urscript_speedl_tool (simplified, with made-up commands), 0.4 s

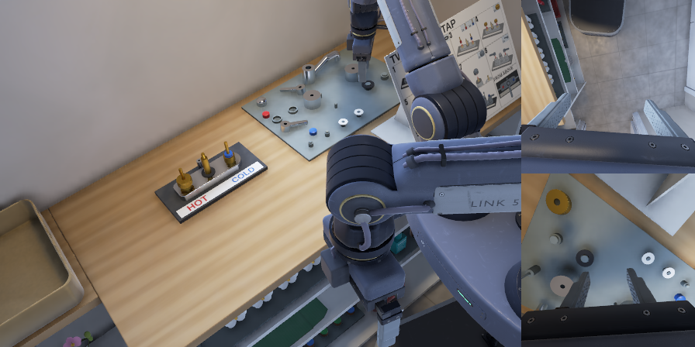R 175 870 1224, 0 100 0, -25 0 -97, 54. L 47 592 340, 0 100 0, 35 0 -94, 110. Base. Camera 974, -10 71 70, 99 14 0

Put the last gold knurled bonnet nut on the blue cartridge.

right: speedl(in_tool([0.185, -0.132, 0.055, -0.02, 0.00, -0.55]), a=5)
right: rq_move(129)
left: speedl(in_tool([0.001, 0.000, 0.000, 0.00, 0.00, 0.00]), a=5)
left: rq_move(0)
set_base([0.000, 0.000, 0.000])
